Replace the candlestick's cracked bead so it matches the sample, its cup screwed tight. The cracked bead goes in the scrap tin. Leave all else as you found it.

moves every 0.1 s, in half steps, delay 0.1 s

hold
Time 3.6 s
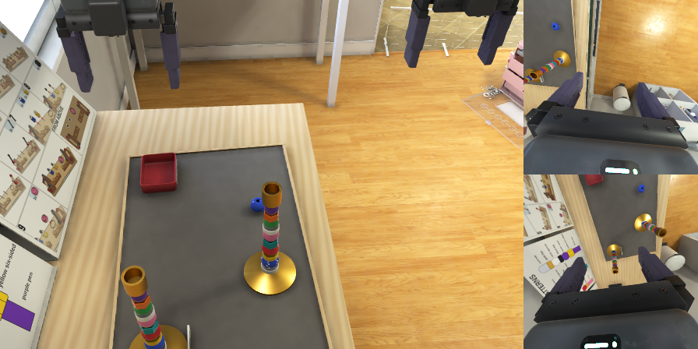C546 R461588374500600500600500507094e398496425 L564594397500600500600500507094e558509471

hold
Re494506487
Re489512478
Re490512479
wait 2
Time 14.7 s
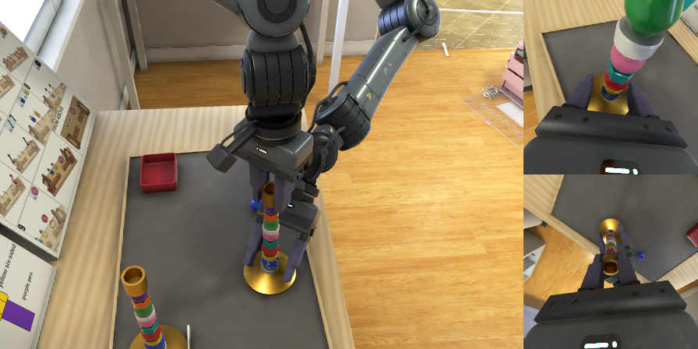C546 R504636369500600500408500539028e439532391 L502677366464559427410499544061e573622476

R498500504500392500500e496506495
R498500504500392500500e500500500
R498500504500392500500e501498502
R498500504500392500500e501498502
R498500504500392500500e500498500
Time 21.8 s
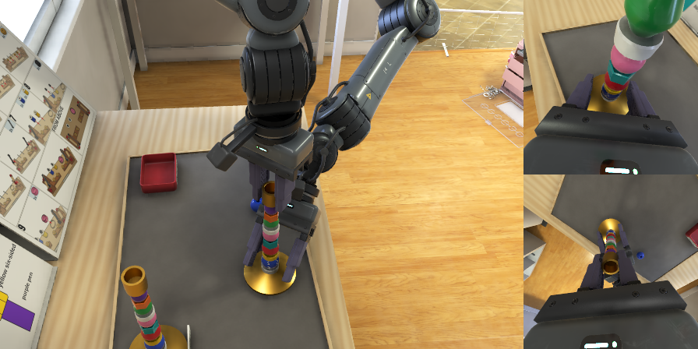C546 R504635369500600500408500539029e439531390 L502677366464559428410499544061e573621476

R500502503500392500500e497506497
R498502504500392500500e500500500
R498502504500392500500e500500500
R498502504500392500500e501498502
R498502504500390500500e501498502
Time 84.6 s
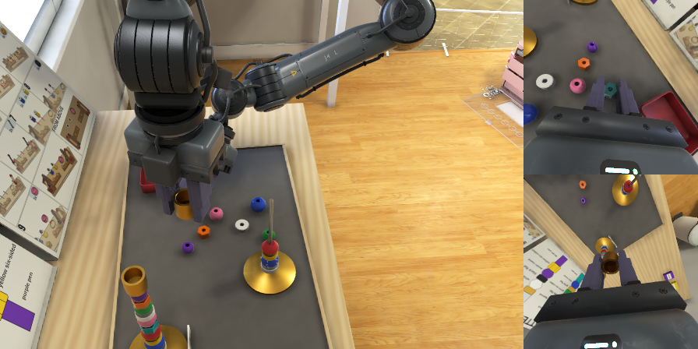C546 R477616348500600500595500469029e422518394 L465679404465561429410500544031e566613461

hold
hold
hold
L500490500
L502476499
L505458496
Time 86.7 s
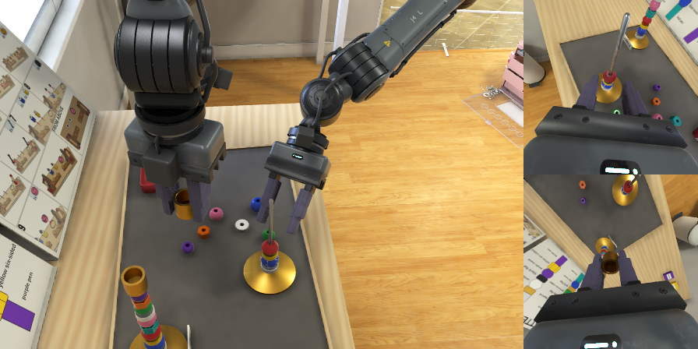C546 R477616348500600500595500469029e422518394 L506659375466561429410500544043e590595469

hold
hold
hold
L496504493
L492508484500500500495
L485512473
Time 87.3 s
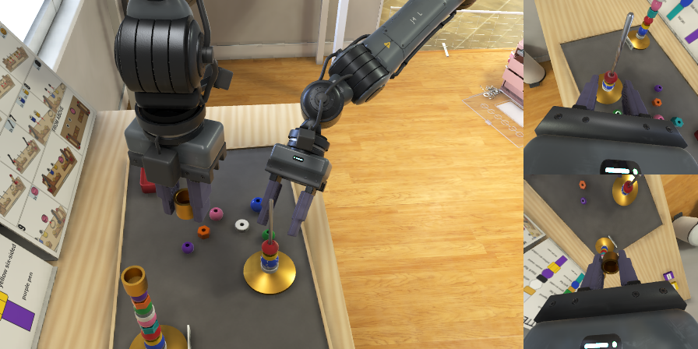C546 R477616348500600500595500469029e422518394 L505660374466561429410500544043e589595468

L483516467500500500494
L487514472
L492510481
L495506491
hold
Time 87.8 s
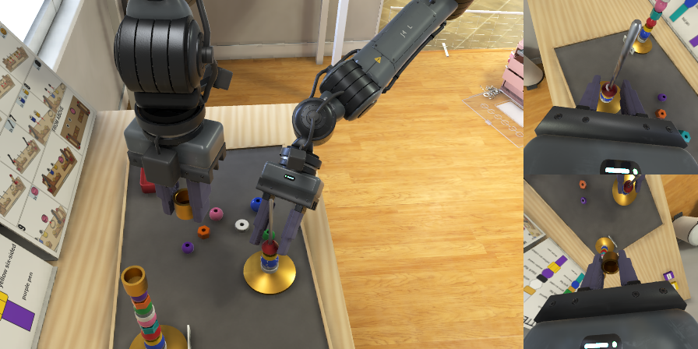C546 R477616348500600500595500469029e422518394 L502664367465561429410500544037e583597463

hold
L500500500500500500482
hold
hold
L500498500
hold
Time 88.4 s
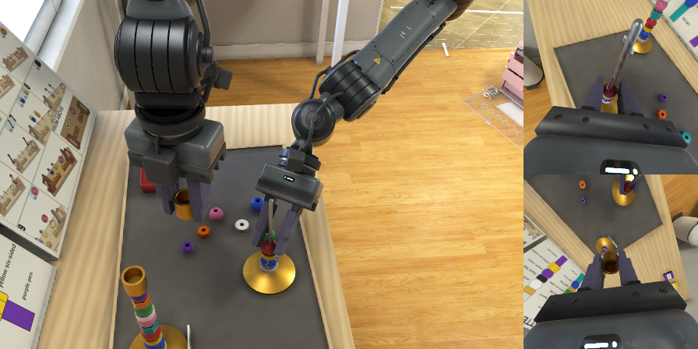C546 R477616348500600500595500469029e422518394 L502664367466562429410500544028e583597463

hold
hold
L500488500
L500472500
L500446500
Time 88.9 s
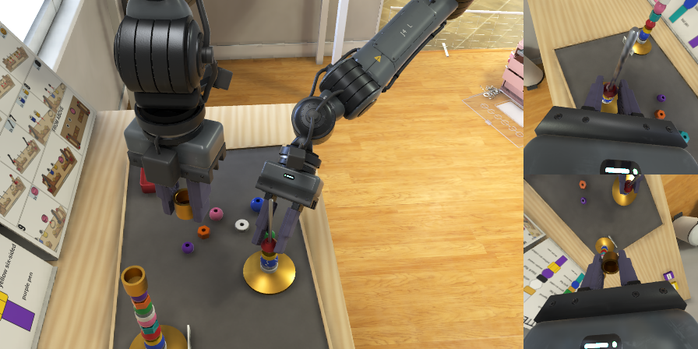C546 R477616348500600500595500469029e422518394 L502660367466561429410500544028e584596463

L500424500
L500406500
L500400500
L499400498e513442487
L500406500
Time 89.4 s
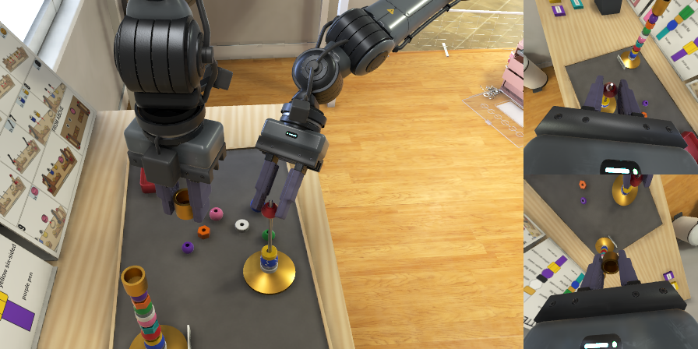C546 R477616348500600500595500469029e422518394 L502636368465561429410500544028e588584461

L496426508
L490454519
L478486539
L469514560
L464542572
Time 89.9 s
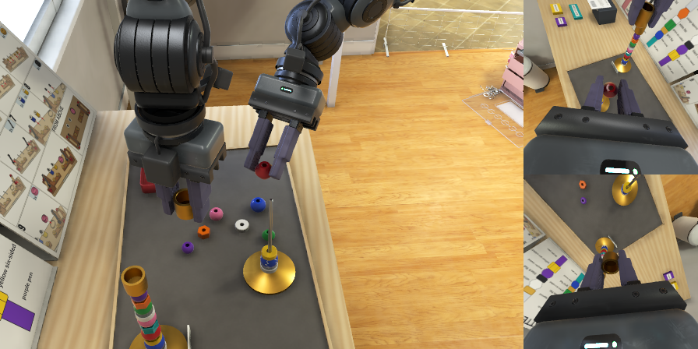C546 R477616348500600500595500469029e422518394 L498626376466562429410500544028e590580461

L464558572
L467570567
L469576563
L469578563
L469578563
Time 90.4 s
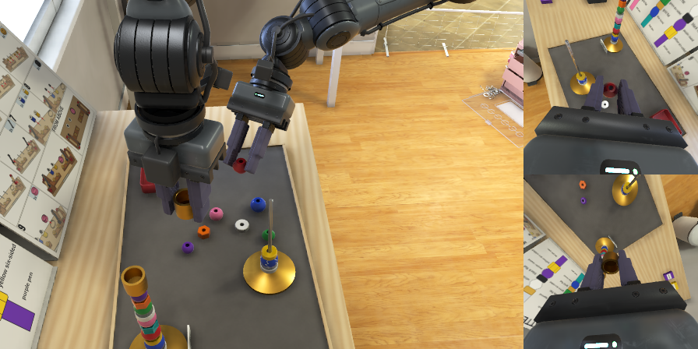C546 R477616348500600500595500469029e422518394 L489645395466562429410500544028e589593467

L471580558e489546517
L474584553
L481590539
L488590526
L495578512
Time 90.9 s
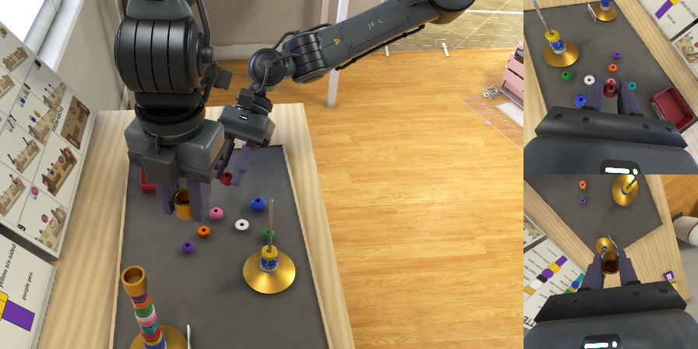C546 R477616348500600500595500469029e422518394 L483669407466562429410500544028e584606470

L498560504
L500540500
L500524500500500500510
L500510500
hold
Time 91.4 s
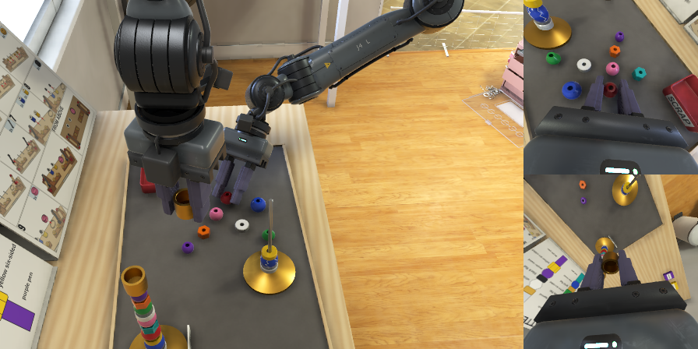C546 R477616348500600500595500469029e422518394 L482679408465561429410500544028e581610471

hold
hold
hold
L500488500
L500476500
L502458496
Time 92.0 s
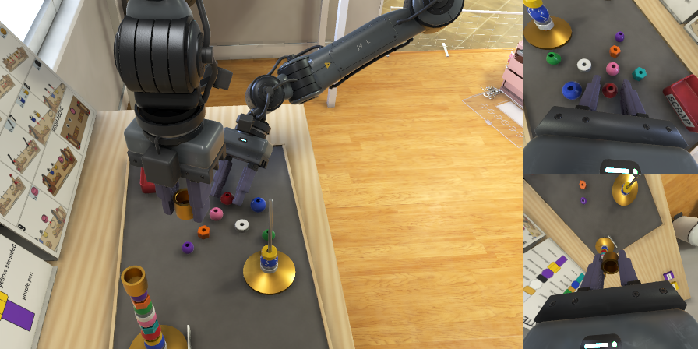C546 R477616348500600500595500469029e422518394 L482677408466561429410500544038e581609471

L507444489
L521450472
L534464456501500502503
L545478439e520462493
L553486427500500500504
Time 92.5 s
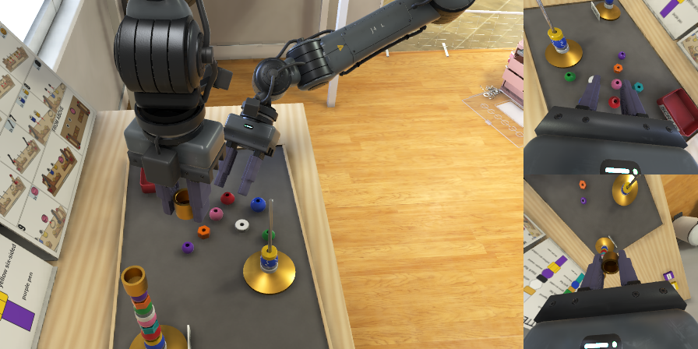C546 R477616348500600500595500469029e422518394 L488666400465561429410500544038e587601470

L557486421
L555488425
L550490432
L544490440
L531494459
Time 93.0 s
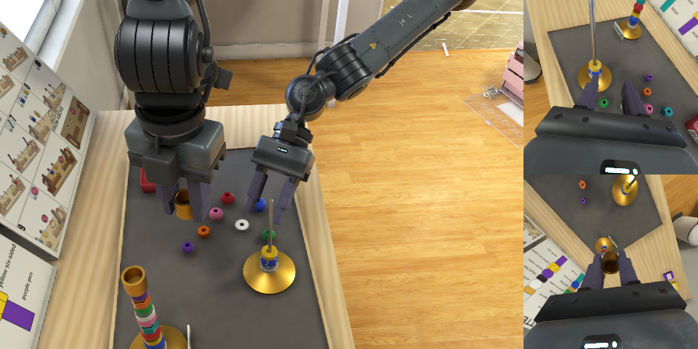C546 R477616348500600500595500469029e422518394 L503663380465561429410500544042e589594468

L518496475
L507498489
hold
L500500500
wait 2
L498504494
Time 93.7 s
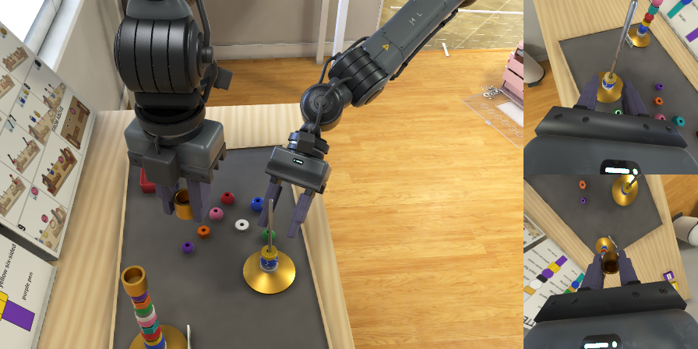C546 R477616348500600500595500469029e422518394 L506662375465561429410500544042e589593467

L493510485500500500495
L488516473
L483520467500500500493
L484516472
L492510481
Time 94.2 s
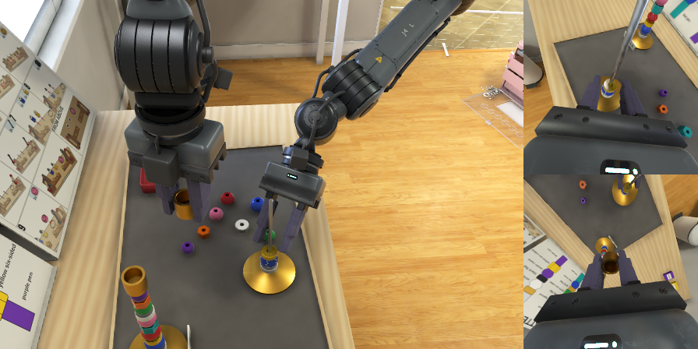C546 R477616348500600500595500469029e422518394 L503666369465562429410500544035e584596463

L498504491
hold
hold
L500500500500500500482
hold
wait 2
